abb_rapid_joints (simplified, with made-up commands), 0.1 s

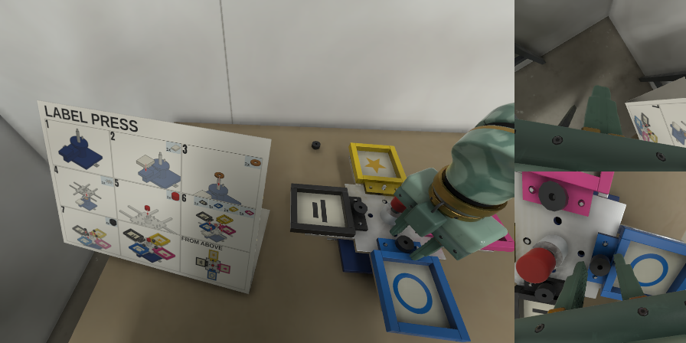R joints 90 63 -81 138 -130 114 102, 350 -235 123, 0 0 -100, -90 -44 0, 35. L joints -42 61 74 139 114 -129 -73, 301 519 188, 30 30 -90, 71 -70 1, 0. Torso joints 281. Base. Head 4 49. Camera 167 5 492, 65 4 -76, 7 -100 0
T_ROB_R: MoveAbsJ [90.4,62.9,-81.3,138.4,-130.3,114.1,101.6], v10, fine, tool0;
T_ROB_R: g_MoveTo 35.3;
T_ROB_L: MoveAbsJ [-42.5,60.8,74.0,138.5,114.3,-129.5,-73.4], v10, fine, tool0;
T_ROB_L: g_MoveTo 0.0;
Set_torso [280.6];
Set_base [0.0,0.0,0.0];
Set_head [3.8,49.1];

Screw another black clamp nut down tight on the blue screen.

T_ROB_R: MoveAbsJ [90.1,62.9,-81.0,138.4,-130.4,114.3,103.5], v20, fine, tool0;
T_ROB_L: g_MoveTo 0.4;
